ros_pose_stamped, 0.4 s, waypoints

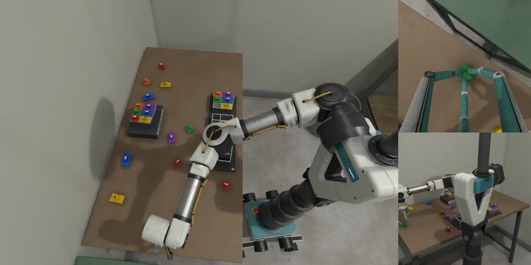R 627 91 886, 0 -1 -100, 98 -17 0, 11, tips 0 -11 199, 13 7 199, -9 5 199. Base. Camera 503 196 1946, -6 -50 -86, -99 12 0
pose: {position: {x: 0.6273, y: 0.0908, z: 0.8857}, orientation: {x: 0.766, y: 0.642, z: -0.002, w: 0.003}}
gripper: {position: 0.0114}
thumb: {thumb_x: 0.0000, thumb_y: -0.0110, thumb_z: 0.1987}
index: {index_x: 0.0126, index_y: 0.0073, index_z: 0.1991}
middle: {middle_x: -0.0094, middle_y: 0.0053, middle_z: 0.1993}
base: {forward: 0.0000, left: 0.0000, turn_left: 0.000}

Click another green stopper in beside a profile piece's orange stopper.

pose: {position: {x: 0.5981, y: 0.0499, z: 0.9451}, orientation: {x: 0.766, y: 0.642, z: -0.002, w: 0.003}}
gripper: {position: 0.0000}
thumb: {thumb_x: 0.0000, thumb_y: 0.0041, thumb_z: 0.1926}
index: {index_x: -0.0076, index_y: -0.0043, index_z: 0.1897}
middle: {middle_x: 0.0108, middle_y: -0.0064, middle_z: 0.1898}
base: {forward: 0.0001, left: 0.0000, turn_left: 0.000}
